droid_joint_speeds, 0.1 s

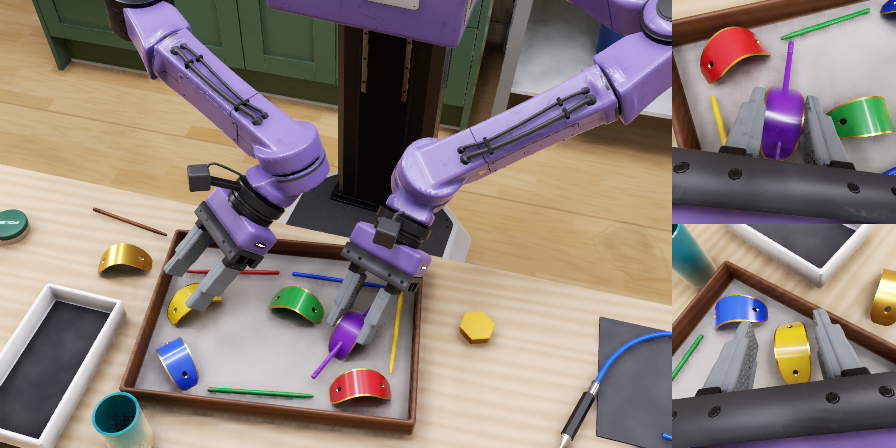R joints 85 4 82 71 1 114 68, 649 -41 66, 64 -45 -63, -58 -81 -1, 53. L joints 103 49 56 109 24 45 67, 617 167 35, 73 -20 -65, -28 -96 -2, 34. Torso joints 648. Camera 1045 309 768, -60 -23 -77, -35 94 0

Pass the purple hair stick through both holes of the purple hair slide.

[0.00, 0.00, 0.00, -0.01, 0.00, 0.00, 0.00, 0.44, 0.00, -0.01, 0.00, -0.02, 0.01, -0.01, 0.00, 0.50, 0.000]
